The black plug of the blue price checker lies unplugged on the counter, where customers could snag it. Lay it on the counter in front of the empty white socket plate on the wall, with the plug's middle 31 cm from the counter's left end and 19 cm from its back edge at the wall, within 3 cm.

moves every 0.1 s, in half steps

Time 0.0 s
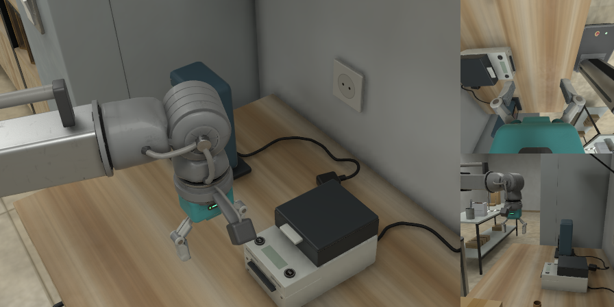C538 R484648390500600500416500446070e460599383

hold
R506500510501496497500
R513500527502488492500
R522498547503480489500
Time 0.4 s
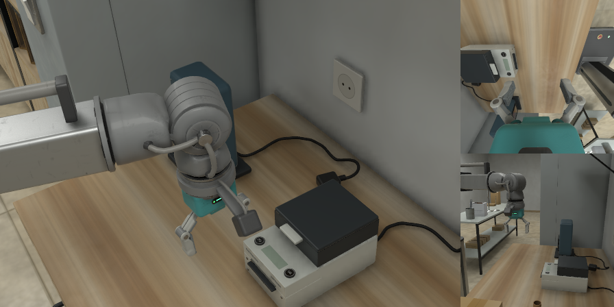C538 R486648394504600501420504441070e460599385

R531498563503474485497
R537498573503468482500
R539496577503466482500
R538494575502468480500
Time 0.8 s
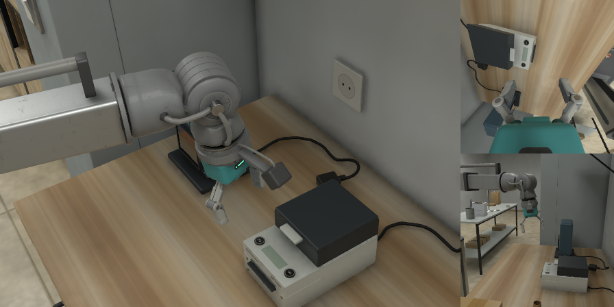C538 R494647410516599505437514424067e463599397

R538492575502468480497
R538492575500468479500
R538492575500470479500
R537490576497470479500
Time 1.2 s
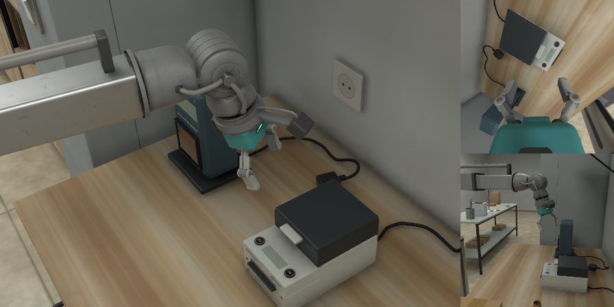C538 R503645427529595510460522411064e466599409

R537488576497468479500
R538488575497470479500
R538486575494470478497
R538486575494470478500
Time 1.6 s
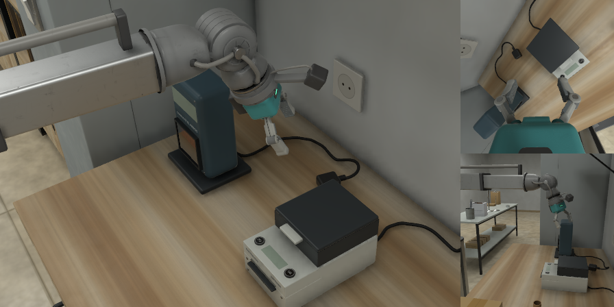C538 R511643443541590515486523404062e469599422

R537484576494470478500
R537484573491472477500
R538482575490472475500
R538482575490474475500
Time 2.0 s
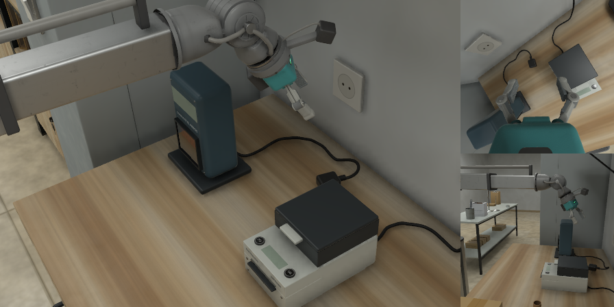C538 R520639460553583519510516402061e472599436

R538480575489474476500
R533482566490476478500
R526484554492482482500
R520488539495488487500
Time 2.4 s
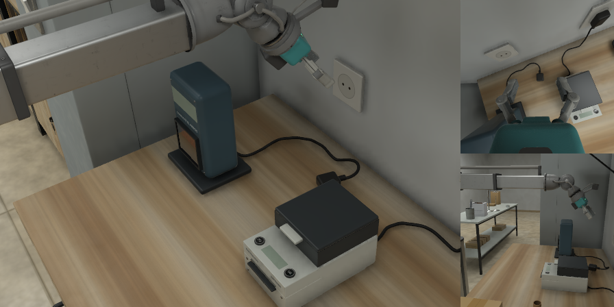C538 R527636473561576522527506404061e476599448

R513492527495490491500
R508494514497494495500
hold
hold
hold
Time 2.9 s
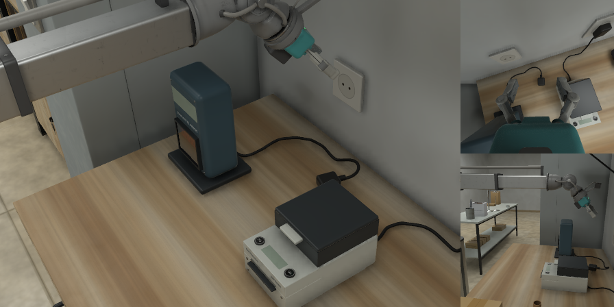C538 R528635476563574523531504405061e477599451

hold
R500502500
R500510500e500510500
R500520500e500520500
R500528500e500530500
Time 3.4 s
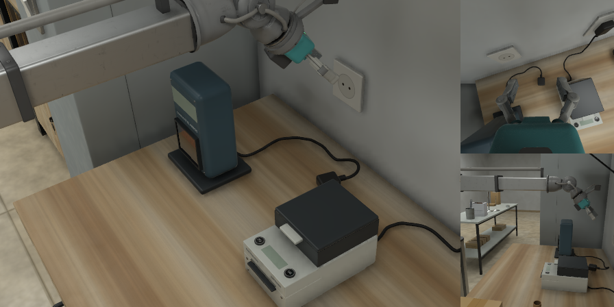C538 R528638476563574523531504405061e477601451

R500538500e500536500
R500546500e503542501
R500554500e504544502
R500554500e505544501
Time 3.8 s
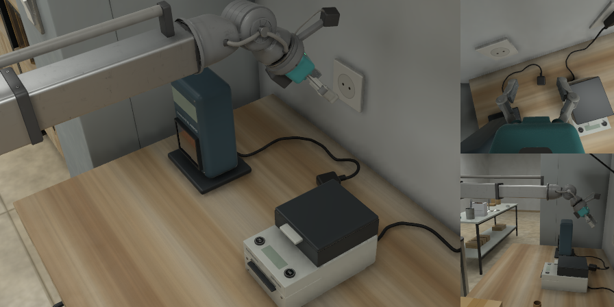C538 R528648476562575523531504405061e477610451

R499552498e503542501
R499554498e503542501
R500552500e503544501
R500550500e500544500
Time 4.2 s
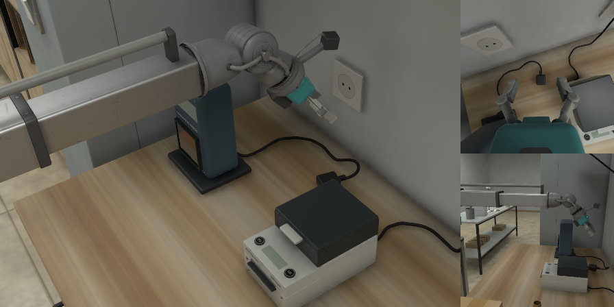C538 R528658476561576523531504405061e477620451

R500550500e500542500
R500550500e500542500
R500554500e503542501
R500552500e503544501
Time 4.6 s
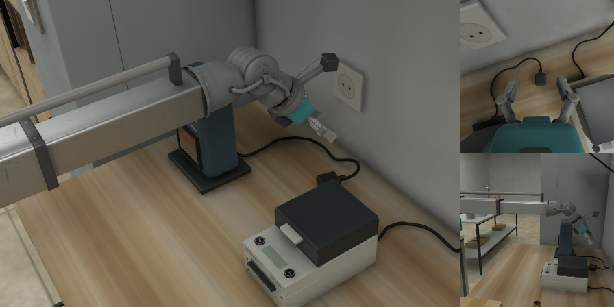C538 R528669476561576523531504405061e477630451

R500550500e500544500
R500550500e500544500
R500552500e502544499
R500552500e502544499
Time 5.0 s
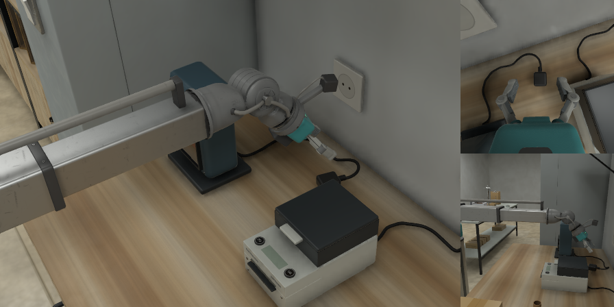C538 R528678476561576523531504405061e477640451

R499550498e500544500
R499550498e500544500
R500552500e502544499
R502552499e503542501
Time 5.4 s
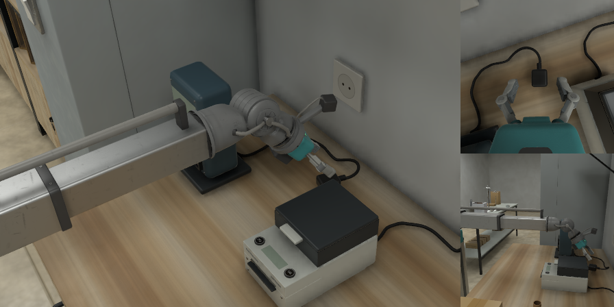C538 R528688476561576523531504405061e477650451

R500546500e500544500
R500538500e495544499
R500526500e496532498
R500514500e499516498
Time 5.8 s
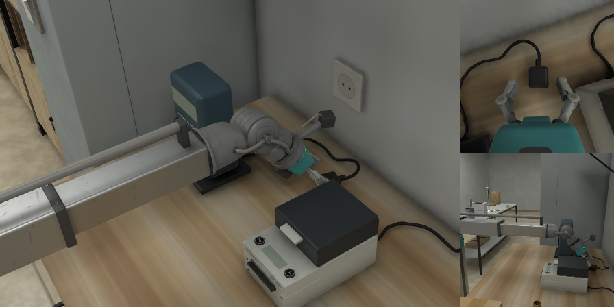C538 R528696476563574523531504405061e477659451

hold
hold
R503504501498500504500
R505510501496498509500
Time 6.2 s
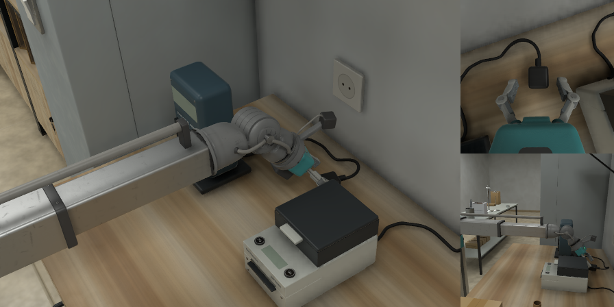C538 R528697476561576523531503405061e477660451

R511518503493498516500
R514520504490498519500
R514518504491498517500
R510514501494498513500
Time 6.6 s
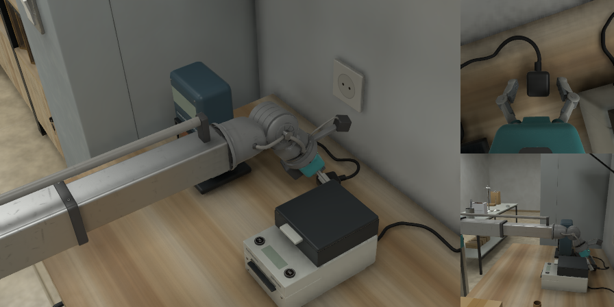C538 R531700477551584519532501405061e485659454

R505510501496498509500
R504506502497498506500
hold
hold
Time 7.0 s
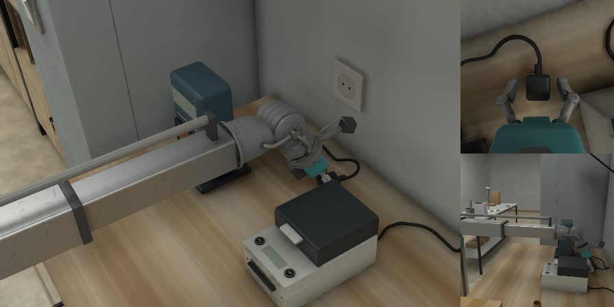C538 R532702477547586518533501406061e488660455

R500500500500500500460
R500500500500500500460
R500500500500500500460
R500500500500500500460
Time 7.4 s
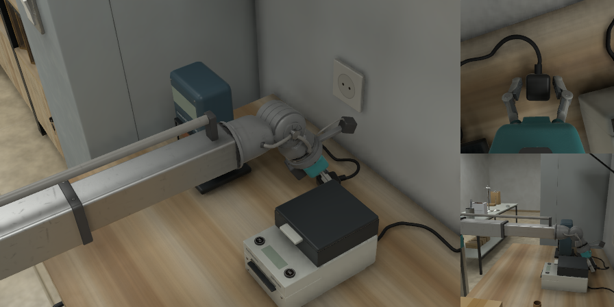C538 R532702477547586518533501406045e488660455

R500500500500500500460
R500500500500500500460
hold
hold
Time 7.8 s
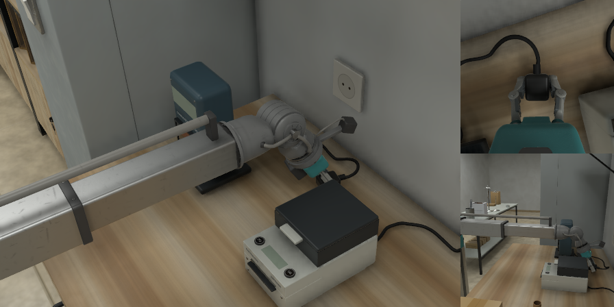C538 R532702477547586518533501406035e488659455

hold
R499496498502500496500
R497492499502500492500
R493486500504500486500
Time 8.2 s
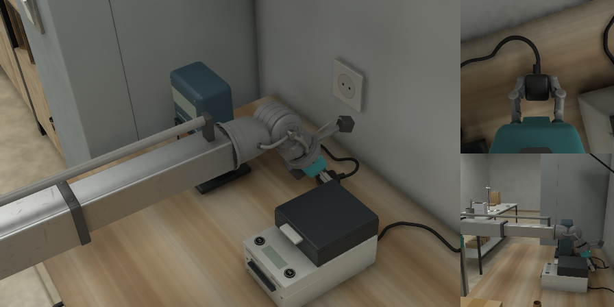C538 R531701477551584519533501406035e487660454

R491484501507500484500
R493482500507500484500
R495486499505500488500
R496492500503500494500
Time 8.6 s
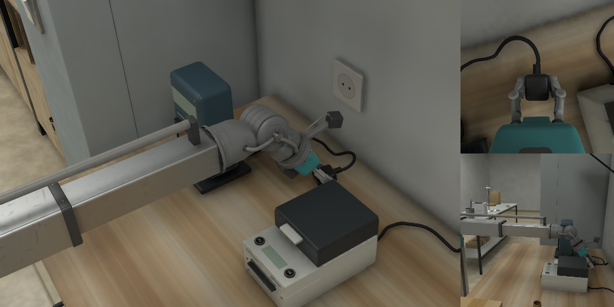C538 R530698477559578522533501406035e481660453

R498496501501500497500
hold
hold
R483500498505504501500
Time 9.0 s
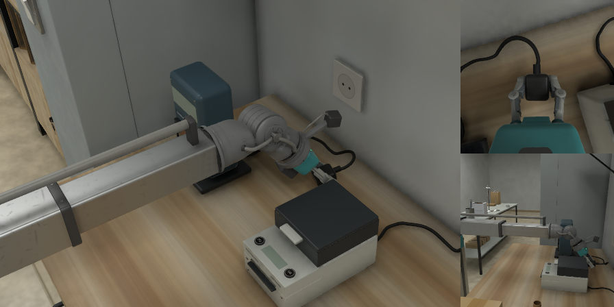C538 R530697477559577522533502406035e480660453

R464498498509510504500
R442498496515516505500
R428500495520520507500
R422500497520522507500
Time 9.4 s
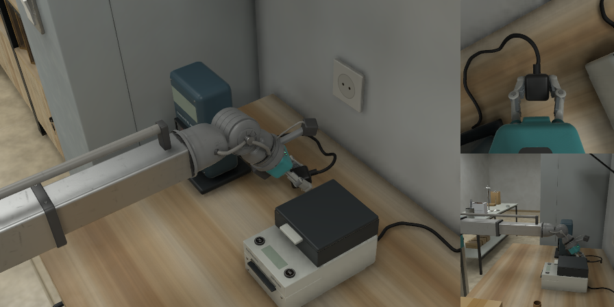C538 R516697477559577524520515403035e469659451

R426502496517520509500
R451508498508512514500
R477516500498504517500
R494516501493500516500
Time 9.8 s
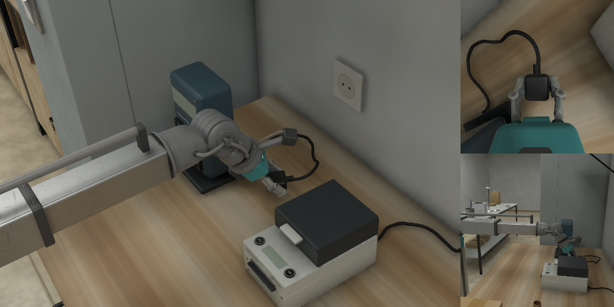C538 R507700476553582522510520403035e461660450

R497512499494498513500
R497506499496498509500
R500504500499500505535
hold
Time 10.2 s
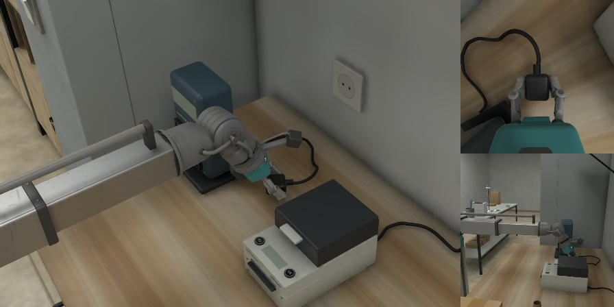C538 R507701476548585520510518402038e463659451

hold
hold
hold
hold
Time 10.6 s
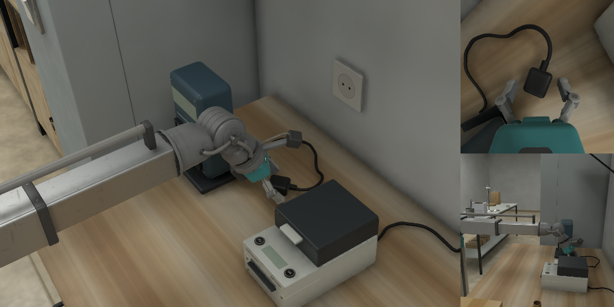C538 R507701476548585521510518402067e463660451

hold
hold
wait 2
R500496500
R500488500e501488502
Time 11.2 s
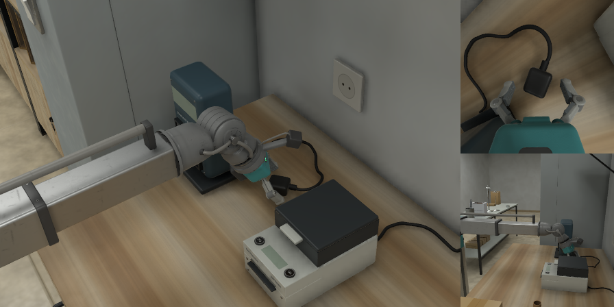C538 R507701476548585521510518402070e463659451

R500474500e501474502
R500460500e498464501
R500448500e497456499
R500444500e495456499
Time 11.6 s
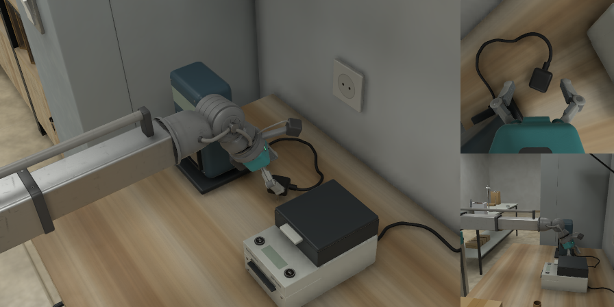C538 R507693476549585521510518402070e463652451

R499446498e496456498
R500446500e497456499
R500446500e498458501
R500446500498500504500e498456501
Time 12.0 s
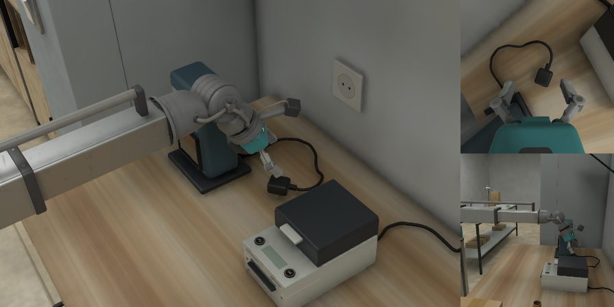C538 R507683476549584521510519402070e462642451

R500446500e500458500
R500448500e500456500
R500446500e500456500
R500448500e500456500
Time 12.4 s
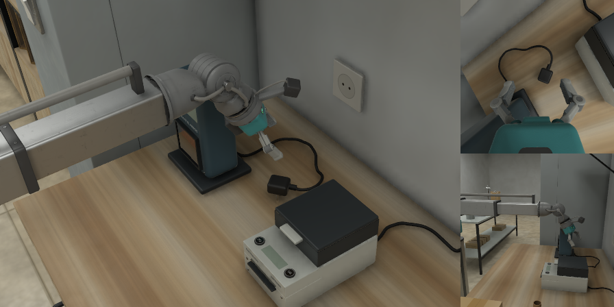C538 R507673476549584521510518402070e463632451

R500454500e503456501
R500466500e505464501
hold
hold
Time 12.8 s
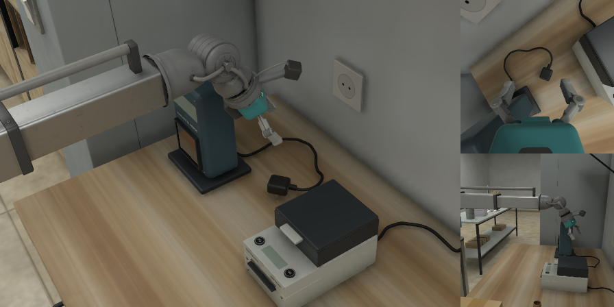C538 R507666476548585520510518402070e463624452

hold
R500498500
hold
hold
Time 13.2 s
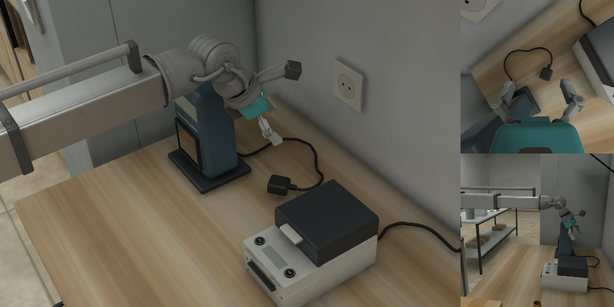C538 R507666476548585520510518402070e463624452

hold
hold
hold
hold
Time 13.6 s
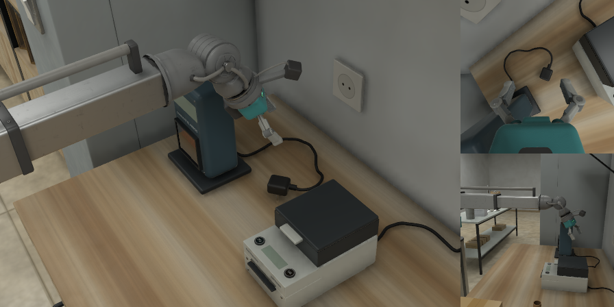C538 R507666476548585520510518402070e463624452

hold
hold
hold
hold
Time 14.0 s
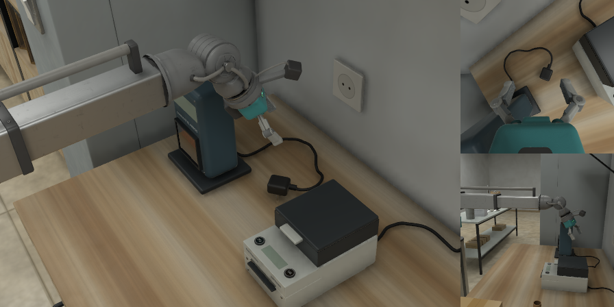C538 R507666476548585520510518402070e463624452

done
